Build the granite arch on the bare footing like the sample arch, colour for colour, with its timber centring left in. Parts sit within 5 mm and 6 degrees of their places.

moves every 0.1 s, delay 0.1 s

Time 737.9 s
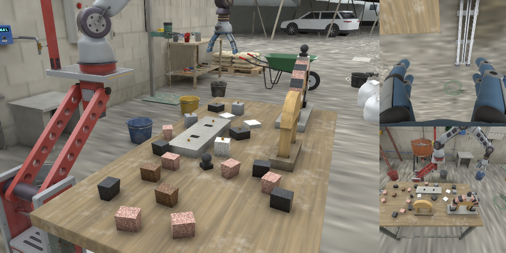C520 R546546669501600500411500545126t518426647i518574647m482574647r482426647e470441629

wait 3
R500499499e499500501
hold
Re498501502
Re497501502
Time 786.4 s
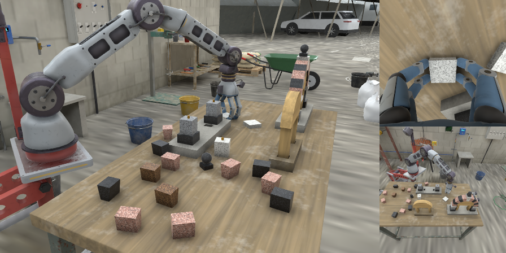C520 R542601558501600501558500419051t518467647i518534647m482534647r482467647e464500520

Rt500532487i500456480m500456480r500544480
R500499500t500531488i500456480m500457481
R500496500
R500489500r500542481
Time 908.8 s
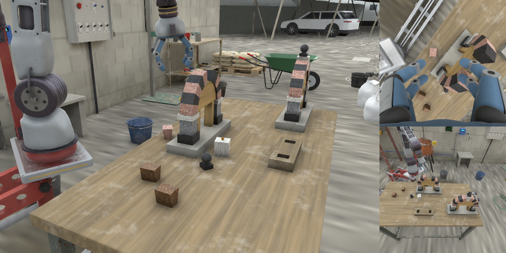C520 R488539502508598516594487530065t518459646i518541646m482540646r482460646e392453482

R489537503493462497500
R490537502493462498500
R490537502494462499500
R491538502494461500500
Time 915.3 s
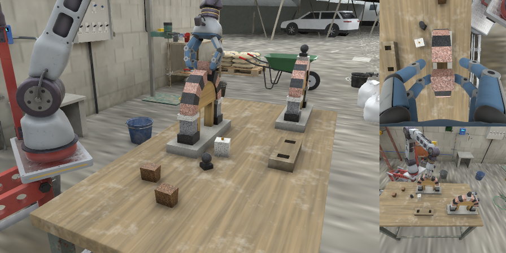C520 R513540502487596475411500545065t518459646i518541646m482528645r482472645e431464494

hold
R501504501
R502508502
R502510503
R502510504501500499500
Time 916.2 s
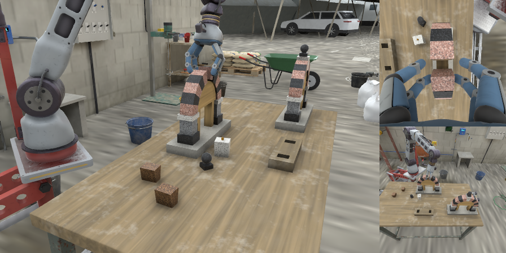C520 R514545504488596476411500545065t518459646i518541646m482528645r482472645e432465495

R501503502
R501502501
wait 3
Rm500514500r500486500
Rm500515500r500485500
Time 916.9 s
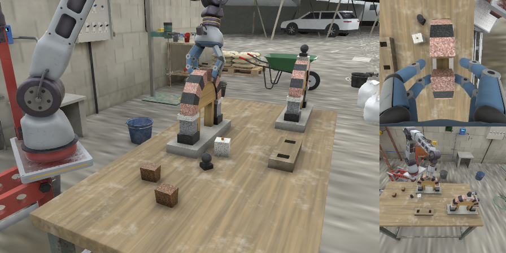C520 R515546505488596476411500545065t518459646i518541646m482528645r482472645e433466495

Rm500516501r500484501
Rm500512500r500488500
Rm500503500r500497500
Rm500499500r500502500
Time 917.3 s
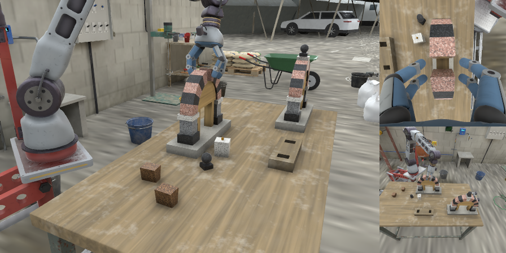C520 R515547505488596476411500545065t518459646i518541646m482543646r482456646e433466495

Rm500497501
Rm500497501r500503501
hold
hold
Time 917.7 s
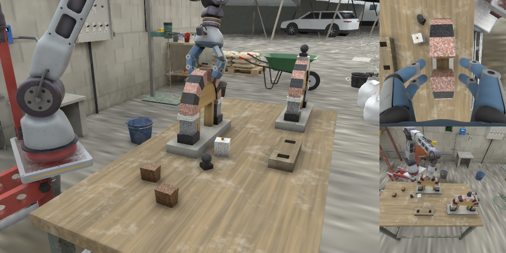C520 R515547505488596476411500545065t518459646i518541646m482541646r482458646e433466495

R500497501r500501500
R500492501r500501500
R501483502
R503476503
R507475501
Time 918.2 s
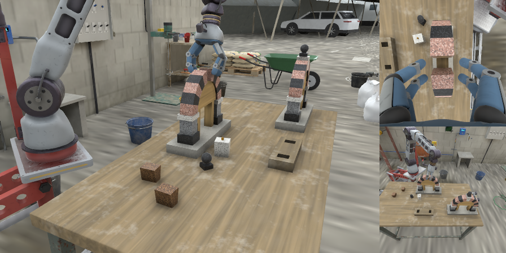C520 R515543505488596476411500545065t518459646i518541646m482541646r482459647e433465495

R514479497500499500500
R527487488
R538494480500498500500
R541500470501497500500
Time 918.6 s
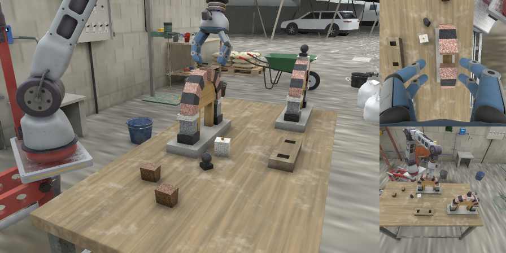C520 R520535504488596476410500544065t518459646i518541646m482541646r482459647e436467495

R535502464501496500500
R522510461502496499500
R511520462501496499500
R499533463501496499500
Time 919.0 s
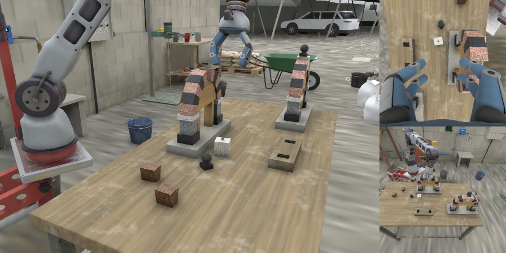C520 R534536491489597477408499540065t518459646i518541646m482541646r482459647e447474491

R494545464502495499500
R489552467502494499500
R487554470502494499500
R487555474501495499500
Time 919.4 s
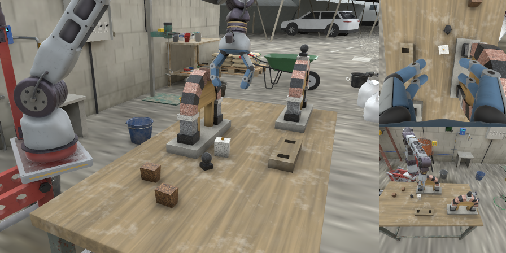C520 R533552476492597479406499534065t518459646i518541646m482541646r482459647e445472485

R487553477501496499500
R490547483
R492537487501499499500
R496525493
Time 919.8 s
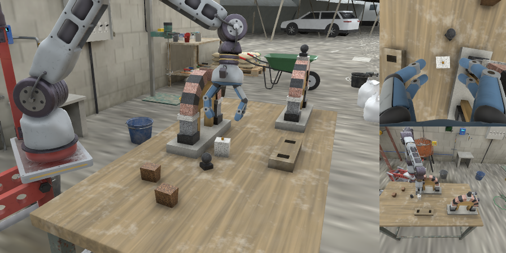C520 R528574467494598480404500528065t518459646i518541646m482541646r482459647e446472481

R498515496
R499507499
hold
R500500500
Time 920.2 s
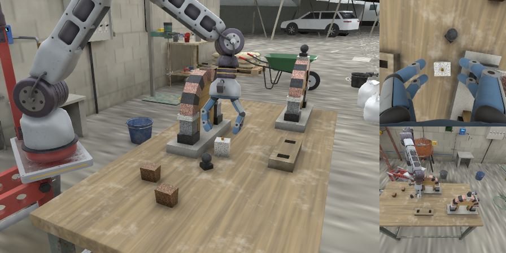C520 R527581465494598480404500528065t518459646i518541646m482541646r482459647e448474480

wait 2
R500507499
R500515498500499500500
R500521497
R500522497
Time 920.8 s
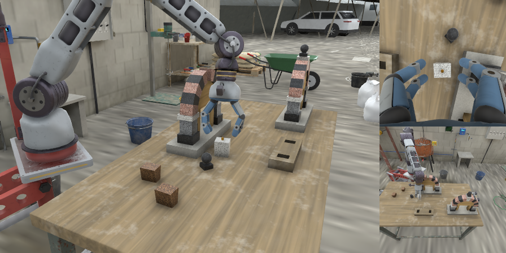C520 R527584464495598480404500527065t518459646i518541646m482541646r482459647e449474480

R500521497501500500500
R499519498
R499514499
R500509499
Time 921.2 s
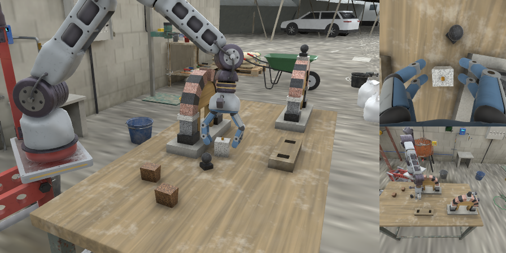C520 R527592463495598481404500527065t518459646i518541646m482541646r482459647e452477479

R500504499
hold
hold
hold
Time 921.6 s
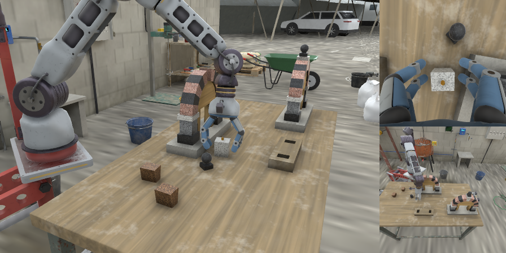C520 R527595463495598481404500527065t518459646i518541646m482541646r482459647e453478479

Rm500487500r500513500
Rm500486500r500514500
Rm500482497r500518497
Rm500483496r500517496
Rm500483495r500517495
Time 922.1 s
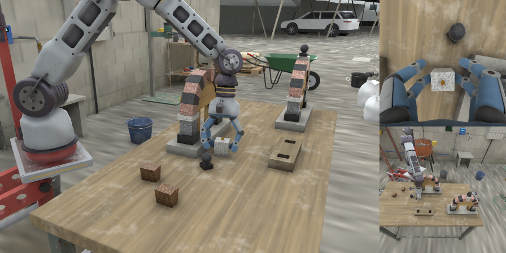C520 R527595463495598481404500527065t518459646i518541646m482528646r482471646e453478479

Rm500483495r500517495
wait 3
R500496500
R500490500
R500477501
R500464501
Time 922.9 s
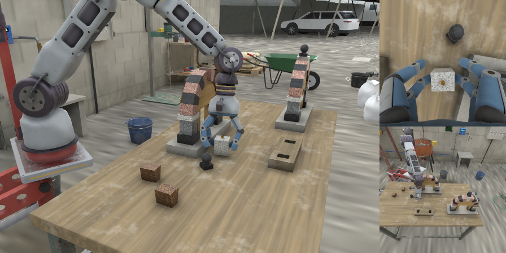C520 R526593463495598481404500527066t518459646i518541646m482528646r482472646e452478479

R500448502500501499500
R500439503500502500500
R499433504500504500500
R499434505500505501500
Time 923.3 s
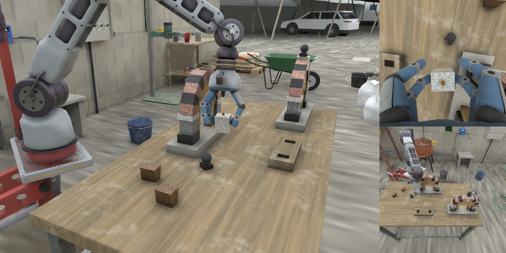C520 R526571464495598481404500529066t518459646i518541646m482528646r482472646e445472479

R497433507500505500500
R496435509500505501500
R494436513500505500500
R493441518500505501500
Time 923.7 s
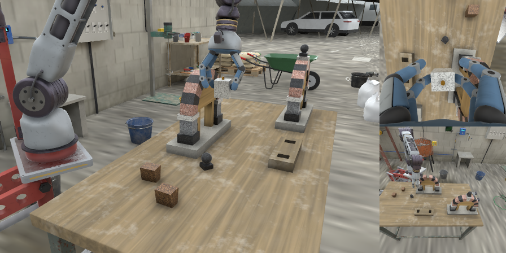C520 R525545467493598481407500535065t518459646i518541646m482528646r482472646e437467480

R489451526499504500500
R486465534499504501500
R481479544500504501500
R478490549500504501500
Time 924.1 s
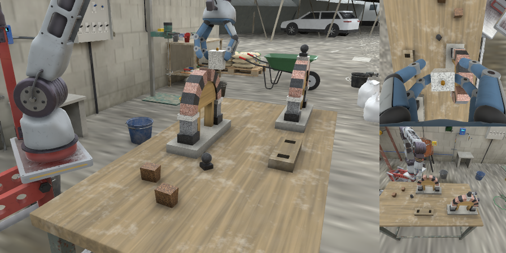C520 R520527478492598481409500541066t518459646i518541646m482528646r482472646e431464484

R479500548500503500500
R482506540
R488512526
R493513514
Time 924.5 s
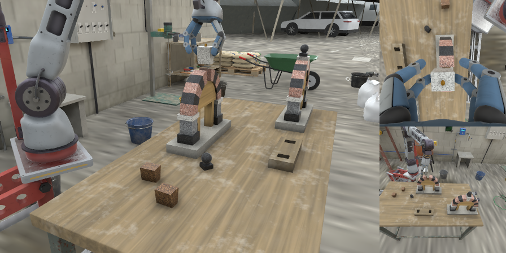C520 R512527496491598481410500544065t518459646i518541646m482528646r482472646e425461489

R498511505
R500507502
R501503500
R500501500
